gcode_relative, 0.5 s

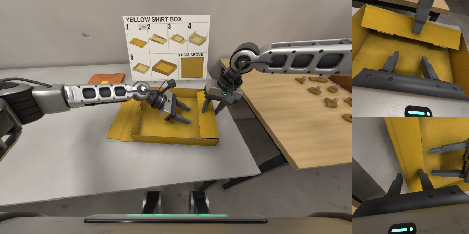R 424 -135 54, 1 20 -98, 6 98 20, 43. L 429 -48 18, -4 -82 -56, -100 5 0, 59. Base. Head 0 52. Camera 114 0 400, 62 0 -78, 0 -100 0

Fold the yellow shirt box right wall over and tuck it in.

T1 G91 G1 X-0.1 Y0.0 Z-7.4 A-3.0 B0.2 C-0.1 S36.7
